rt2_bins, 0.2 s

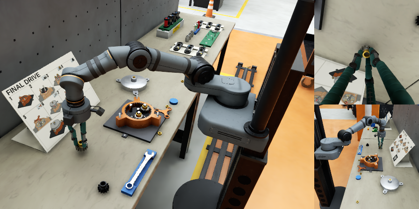R 581 373 64, 0 0 -100, -93 36 0, 26. Base. Camera 59 974 818, 26 -77 -58, -92 -38 8

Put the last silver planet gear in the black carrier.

0 121 99 147 129 127 116 215 128 128 128
